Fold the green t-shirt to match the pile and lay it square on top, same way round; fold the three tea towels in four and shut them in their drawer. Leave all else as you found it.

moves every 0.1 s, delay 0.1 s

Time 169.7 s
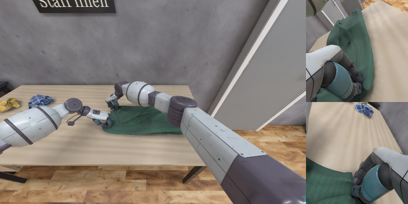C543 R419656400503600500405503531002t522548653i530569653m506571654e530583326 L416657357507600502403507476000t521450652i530433654m506430654e341584254 E500543

Rt500497501 Li500498501
hold
Ri500502501
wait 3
Lt500505502
hold
hold
Lt500504501
hold
Rm500500501 Lt500503501i500499501
Rt501508497i500496499m500497499 Lt501493498i500505498m500503499
Rt502521491i500487495m500493497 Lt503481492i500513494m500508497
Rt504533484i499479491m500489495 Lt505469485i499521490m500512495
Rt504533484i499479490 L500504500t505471485i499520490
Li497520491
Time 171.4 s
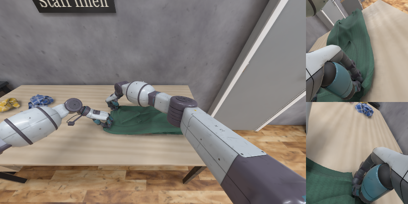C543 R419656399503600499405503531000t522550651i528569653m506566652e530583326 L416657357507600502403507476000t521444650i533436652m506437651e341584254 E500543

Rt505533484i500478490m501492497 Lm501506497
R501505500 Lt506473486i498521490
Rt504533484i499478490 Lm501507497
Rm500493497 Lt506472486
Ri501477490
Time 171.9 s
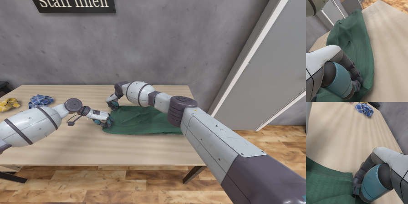C543 R419656399503600499405503531000t521552651i525568653m506564652e531583326 L416657357507600502403507476000t520444650i531435653m506437652e341584254 E500543

Rm500493497
Li498522490
Rt506534484m501493497
Ri504477490
R501503502t506534483 L500502501t506471485m500508496
R501501502i504476489m501492496 L500500501i499522489
R502497502t506534483 L501496501
R502493501 L501493501
